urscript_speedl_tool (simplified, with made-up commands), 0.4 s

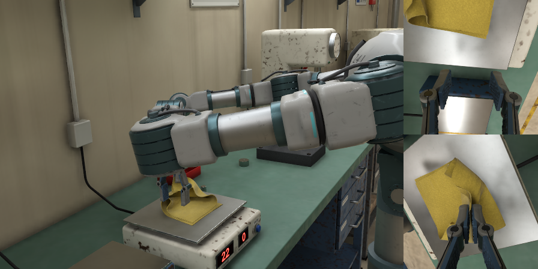R -89 456 1155, -6 93 -36, -52 28 81, 3. L -88 441 985, 0 100 1, 87 0 -50, 51. Base. Camera 622, -1 27 96, 100 4 0

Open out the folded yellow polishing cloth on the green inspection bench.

right: speedl(in_tool([-0.003, 0.001, -0.002, 0.00, 0.00, 0.00]), a=5)
right: rq_move(254)
left: speedl(in_tool([-0.004, -0.002, 0.001, 0.00, 0.00, 0.00]), a=5)
left: rq_move(118)
set_base([0.000, 0.000, 0.000])
